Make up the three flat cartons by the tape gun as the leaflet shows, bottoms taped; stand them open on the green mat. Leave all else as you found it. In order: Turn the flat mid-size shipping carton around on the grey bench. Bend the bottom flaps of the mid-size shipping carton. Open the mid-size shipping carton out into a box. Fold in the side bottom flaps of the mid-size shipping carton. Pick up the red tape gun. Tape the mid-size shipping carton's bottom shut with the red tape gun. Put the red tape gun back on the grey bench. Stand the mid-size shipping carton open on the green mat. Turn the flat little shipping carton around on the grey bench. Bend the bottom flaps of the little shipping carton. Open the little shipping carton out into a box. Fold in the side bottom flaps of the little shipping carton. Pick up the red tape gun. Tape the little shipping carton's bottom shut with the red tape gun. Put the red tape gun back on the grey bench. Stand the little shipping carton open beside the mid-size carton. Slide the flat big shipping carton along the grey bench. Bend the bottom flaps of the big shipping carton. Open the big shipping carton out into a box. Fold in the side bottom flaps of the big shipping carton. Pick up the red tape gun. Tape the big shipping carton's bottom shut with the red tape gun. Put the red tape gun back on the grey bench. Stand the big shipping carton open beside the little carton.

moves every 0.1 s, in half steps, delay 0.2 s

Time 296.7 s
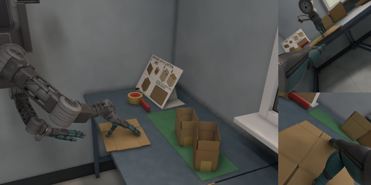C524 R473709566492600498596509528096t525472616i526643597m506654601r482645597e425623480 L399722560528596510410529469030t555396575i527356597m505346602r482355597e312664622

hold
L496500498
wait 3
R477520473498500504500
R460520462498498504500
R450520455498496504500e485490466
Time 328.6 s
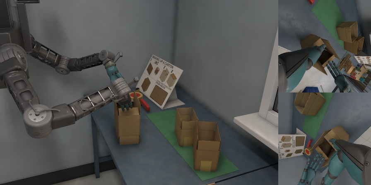C524 R478635558479502598528596504096t499488621i527644597m506651605r483645598e407621457 L473635582523502403473404491029t555396575i526357597m506347602r483356598e375636664

R494528523478506496500m499505495r499502496 L504528476521492506500m498500500
R496528522478508496500m502504496r498504495 L504528478522492504500m497499499
R496528518478508496500m506505494r498503495 L504528482522492504500
R496526516476508496500m506504495r498503496 L505526486523492506500m498498497r500499499
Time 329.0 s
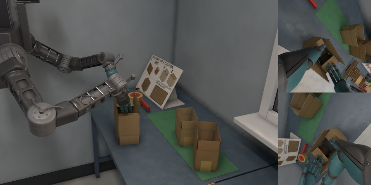C524 R478641564484519597531594487096t499488621i527644597m501652604r483645597e410620459 L475642577527519406477406475028t555396575i526357597m506349605r483356598e380633661

R499528514476508496500m502501499r498504495 L505526488523494506500m498497496
R501526510476506496500m498499501r498504495 L503526490523494506500
R499524506478506496500m495498503 L503524494521492506500m498498497
R500520502480506496500m497499502r500504495 L502522498520494504500
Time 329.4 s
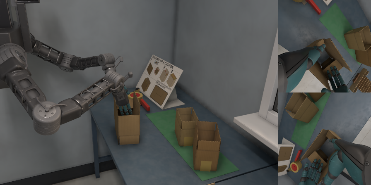C524 R478647567490535593533589470096t499488621i527644597m507655600r481646597e413620462 L476648574530535411482411458028t555396575i526357597m504349604r483355598e384630657

R500514500486504497500m500500501r501504494 L500516500512496503500m499497497
R500506500r502504494e506494501 L500508502
R498492500504498500500m501501498 L498494500496500500500m500496496
R498478500514496503500m501502497 L496480500486504497500m500495495
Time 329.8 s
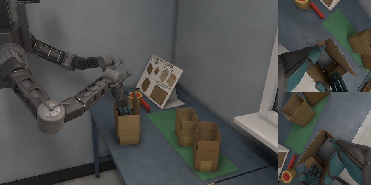C524 R478651568494546589534584458096t499488621i527644597m503654602r482646596e416621465 L477652574532546417487416448028t555396575i526357597m504350605r483355597e387627654

R499466494523492506500m500503496r499504495 L495466506476506496500m500495495
R501458486529490507500m500504494r497504495 L495456514471508493500m500495494
R502448480530492505500r496503495 L494448516469510493500m500496494e479510530
R502440482528492505500m500503496r496503495 L494442516473508493500m500497496
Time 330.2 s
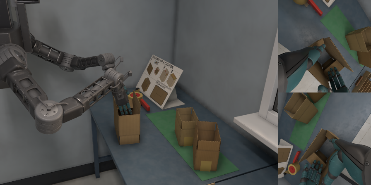C524 R477646567489535593533590470096t499488621i527644597m504654602r483647595e415620463 L476646574530535412483411458030t555396575i526357597m504346601r483355597e385629655

R501432492520494504500r497503494 L497432510480506496500
R500426500512496503500r501502497 L498428502488504497500m501502503
R499422506506498501500m500501498r502500500 L501422492m501504505
R497428512 L503428486
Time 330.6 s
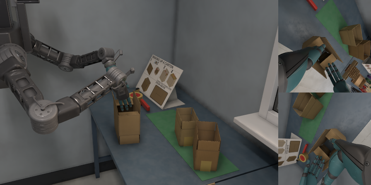C524 R477632565484518597531594487096t499488621i527644597m504655600r479649592e412617459 L475633576527519405478406475032t555396575i526357597m504342597r483355597e382630660

R497454510r501500500 L503454490
Rm500503496 L500484496
R498500500
hold
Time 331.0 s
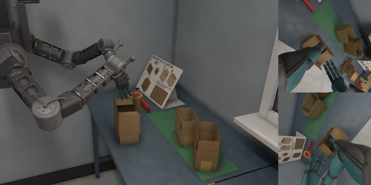C524 R477620566483517597531595489096t499488621i527644597m504654602r482647595e415615461 L475621574527517405477406476030t555396575i526357597m504346601r483355597e386625659

R502498502t514505504i498484515m500483515r503479518 L502500504498504498500
R507488513492504501500t516514504i494444529m500439525r506448526 L505502525497518486500
R512478523484506502500 L509502547499532474500
R515470532482508502500t504510500i497464510 L512502562499538468500
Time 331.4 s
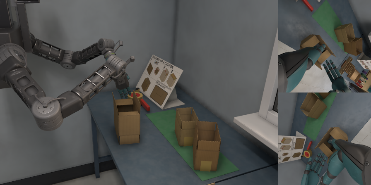C524 R477620566484517597530595488096t507491623i525633607m504643612r484634609e416615461 L475620575524516404475406478030t555396575i526357597m504346601r483355597e386625659

R517470532482508502500i500484501m500489500r500486501 L512500560498540464500
R515472530480506500500i500488500m500488500r500487500 L510504555498540462500
R513474530480506500500t500503499i500495500m500488500r500488500 L508504555500538462500
R515474532482506500500t500508499i500495500m500488500r500489500 L509504553500536462500
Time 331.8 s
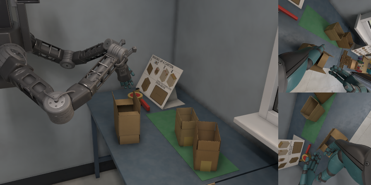C524 R480614573488530595528593474068t515505625i521583625m504593625r488590622e424613469 L476621587500512401448415490030t555396575i526357597m504346602r483355597e384626663

R513476533482506500500t500510500m500495500r500495500 L507504551498534460500
R513478533482504498500t500510500m500495500r500496500 L505506549499532456500
R512478535482504496500t500504500m500496500 L503508547499530456500
R512480535482504496500t500499500m499500500 L504510543499528454500
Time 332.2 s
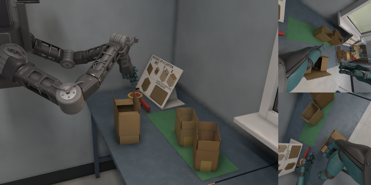C524 R483609579492543590526588461051t515513624i521577625m504580625r488579622e432609480 L477622598478515403425434507030t555396575i526357597m504346602r483355597e383625665

R512484537481502494500t501504500i500497500m500499500 L502510540499526452500
R510486539481502492500t501500500i500499500 L498514538499522452500
R508488541483500488500t500505500i500498500m500498500 L494518536499518452500
R508492541483500486500t499500500i500502500m500499500 L491520531499516450500
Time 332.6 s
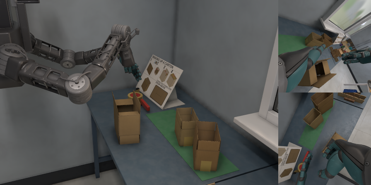C524 R486606587495555584529581449045t515517624i521575625m504578625r488577622e438603491 L477624607466524409410463524030t555396575i526357597m504346602r483355597e383625664

R506496541482498484500 L489522527499514448500
R503500545482496480500t500499500 L486528523499508448500e473530505
R503504545482496478500 L482532518497504447500e465538506
R501508546480496476500 L478536514497500447500
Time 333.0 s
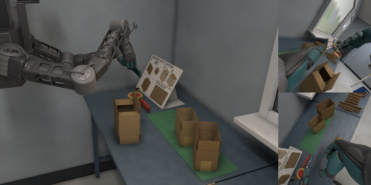C524 R488605595501565576537570439044t515518624i521576625m504576625r488577622e442598502 L475629614467537413406498534030t555396575i526357597m504346602r483355597e381629664

R499512548479494474500 L475540507497498447500
R497518548479492470500e504480539 L468544503499492448500
R495524548477490467500 L462552498499488450500
R491528545476488463500 L455560491501482452500
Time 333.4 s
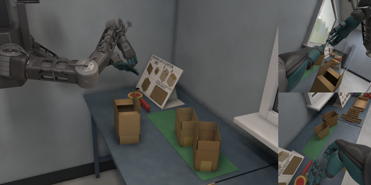C524 R488607605511575565551552432044t515517624i521577625m504576625r488577622e443594511 L471638616484545412412534533030t555396575i526357597m504346602r483355597e372639665

R491534545474486463500 L449564487505476454500
R490540541472484463500 L442568482508470461500
R488544537469480465500 L436572479511464467500
R487546529467476468500 L430574477518460478500
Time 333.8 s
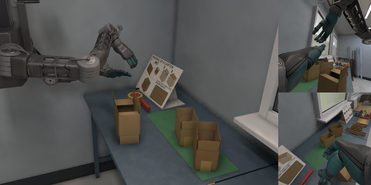C524 R487614615526581553568523431044t515517624i521577625m504576625r488577622e444592519 L462650615514549414425562523030t555396575i526357597m504346602r483355597e354653659

R488548519464476474500e498494520 L426572476523458488500
R489544509466474482500e499494506 L428564480528460501500
R492538499469472491500e500496496 L433556485531466513500
R495532493472474499500e501496486 L441544488532472519500
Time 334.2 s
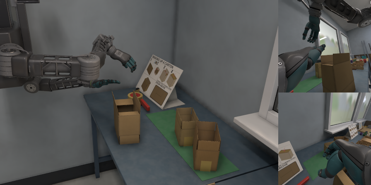C524 R485624620536586537581491442044t515517624i521577625m504576625r488577622e443591525 L448666611544557430429570511030t555396575i526357597m504346602r483355597e326663650

R495528487476476503500e503490486 L449536491530478523500
R498526482475476507500e504492478 L452534495531480529500e454506441
R498522478475472511500 L452532501533482536500e466496458
R498520478476470514500 L451528507534486538500e482494480
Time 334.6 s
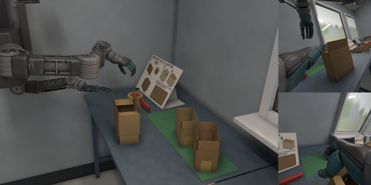C524 R483631617531592526590481462044t515517624i521577625m504576625r488577622e443590524 L436676609546576454418556511030t555396575i526357597m505346602r483355597e307664642

R499520474478470516500 L453530507534490542500e500500502
R499518472478472518500 L457526506534494544500e520502524
R501516472478470518500 L461524510532496544500e534504536
R501516472480470518500 L461524512529498545500e544506525
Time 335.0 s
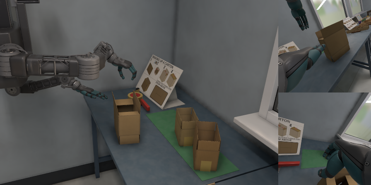C524 R482636612517598514598486486044t515517624i521577625m504576625r488577622e444588517 L424683611524595478405527512030t555396575i526357597m505346602r483355597e302663637

R501514470482470518500 L459524508527500547500e555506530
R500510476486476515500 L469518505520502536500e549502531
R501504488493488507500 L485508507512502519500e528500521
Le511500507
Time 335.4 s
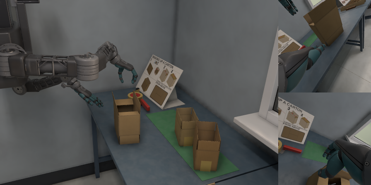C524 R482639605502600502600498509044t515517624i521577625m504576625r488577622e444587511 L415688613493600499401493513030t555396575i526357597m505346602r483355597e311664643

hold
hold
B504501503
B514501512
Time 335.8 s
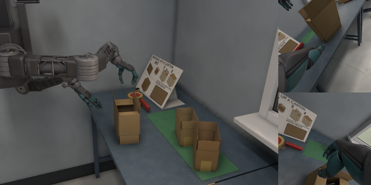C524 R482640604500600500599500512044t515517624i521577625m504576625r488577622e444587510 L414688614488599502402488513030t555396575i526357597m505346602r483355597e315664646

B529501524
B544501535
B554500543
B559498547
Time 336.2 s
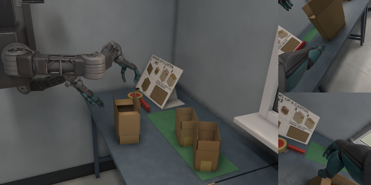C524 R487640614500600500599500516044t515517624i521577625m504576625r488577622e451587516 L418689620488599501401488509030t555396575i526357597m505346602r483355597e317664647

B558496547
B552495542
B541495534
B528496523
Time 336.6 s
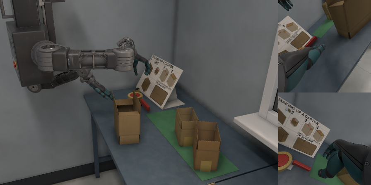C524 R504639643500600500596500529044t515517624i521577625m504576625r488577622e480587540 L435688640488599500401488495030t555396575i526357597m505346602r483355597e330664652

B512498511
hold
hold
hold
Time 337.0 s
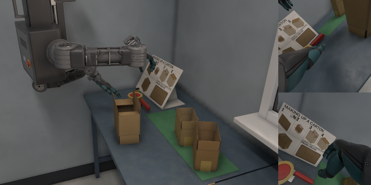C524 R510639655500600500594500535044t515517624i521577625m504576625r488577622e495587554 L441688648488599499401488489030t555396575i526357597m505346602r483355597e337664655

hold
hold
hold
R500540500
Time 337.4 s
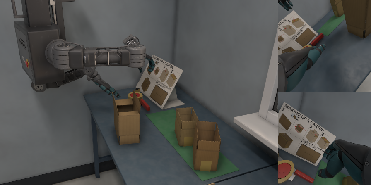C524 R509639654500600500594500535044t515517624i521577625m504576625r488577622e494587554 L440688648488599499401488490030t555396575i526357597m505346602r483355597e336664655

R501582503
R499602502500498500500
R499598502e494542506
R501598503e492538510
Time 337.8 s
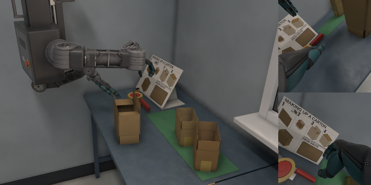C524 R509650655500600500594500535044t515517624i521577625m504576625r488577622e494591554 L440688648488599499401488490030t555396575i526357597m505346602r483355597e336664655

R501598504e490538516
R499600502500498500500
R499598502
R501596503
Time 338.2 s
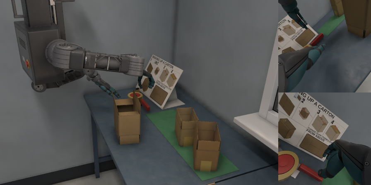C524 R509671655500600500593500536044t515517624i521577625m504576625r488577622e492600556 L440688648488599499401488490030t555396575i526357597m505346602r483355597e336664655

R501594503e481544517
R501582503e483534517
R502568501501498498500e485528514
R502552501e487524508
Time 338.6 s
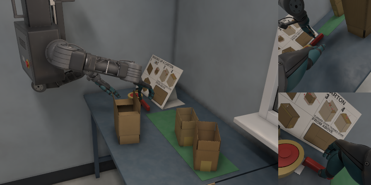C524 R509692656500600500593500536044t515517624i521577625m504576625r488577622e489610560 L440688648488599499401488490030t555396575i526357597m505346602r483355597e337664655

R500544500e488520509
R499538502
R500536500
R500522500
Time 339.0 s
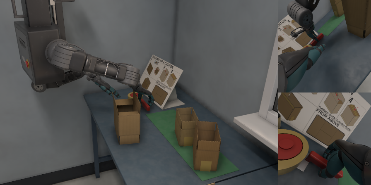C524 R509703656501600500593499537044t515517624i521577625m504576625r488577622e486615563 L440688648488599499401488490030t555396575i526357597m505346602r483355597e336664655

hold
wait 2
Rt501505500i500495500m500495500r500495500
hold
Rt501505500i500495500m500495500r500495500
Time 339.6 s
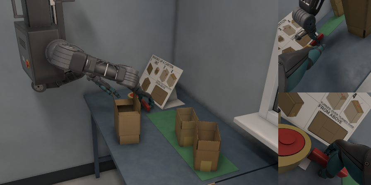C524 R509707656500600500593500537044t514517624i521577625m504576625r488577622e484618564 L440688648488599499401488490030t555396575i526357597m505346602r483355597e336664655

Rt500505500i500495500m500495500r500495500
Rt500505500i500495500m500495500r500495500
Rt500505500i500495500m500495500r500495500
Rt500506500i500495500m500495500r500495500
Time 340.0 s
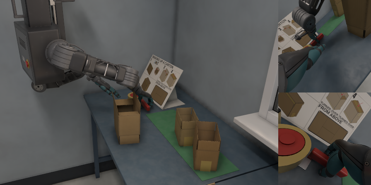C524 R509707656500600500593500537035t515520625i521570625m504570625r488570622e484617564 L440688648488599499401488490030t555396575i526357597m505346602r483355597e336664655

Rt500507500i500495500m500495500r500495500
Rt500507500i500494500m500495500r500495500
Rt500508499i500494500m500495500r500495500
Rt500508499i500494500m500495500r500495500
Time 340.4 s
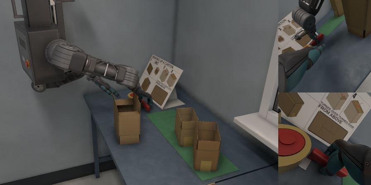C524 R509706656500600500593500537024t515525625i521563626m504563625r488564622e484617564 L440688648488599499401488490030t555396575i526357597m505346602r483355597e336664655

Rt501509498i500496499m500498499r500494500
Rt502522493i499490496m500496497r500497499
Rt504533487i499484493m500493496r500495498
Rt504537484i499483492m500492496r501493497
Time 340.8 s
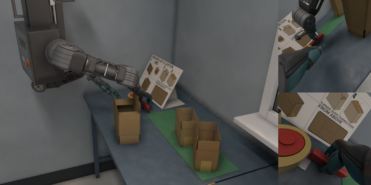C524 R509706656500600500593500537017t515527625i521559626m504559626r487559622e484617564 L440688648488599499401488490030t555396575i526357597m505346602r483355597e336664655

R502498501492498497500t504534485i499482492m501492496
R499492502487494493500t503517492m500496499
R497490503484492492500i499484493
R495490502482492491500
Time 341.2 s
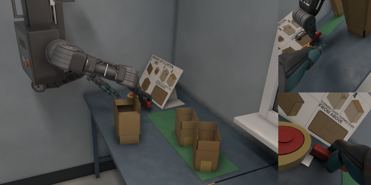C524 R509707656501600498593500538000t516547619i521554624m504552622r488553620e484617565 L440688648488599499401488490030t555396575i526357597m505346602r483355597e336664655

R494490504482492491500t503518491i498483493m500497499
R497492503484492492500t502519491m501497499
R499494502m501497499
R500498500496498499500t503520490i496483492
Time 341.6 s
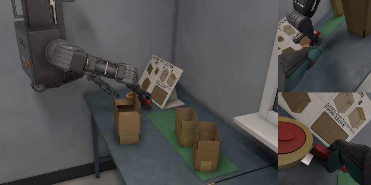C524 R508705656507599486590499543000t516546620i523553624m504550622r488552620e483616569 L440688648488599499401488490030t555396575i526357597m505346602r483355597e336664655

Rm500497499r500499500
hold
hold
Ri498482492r500498499
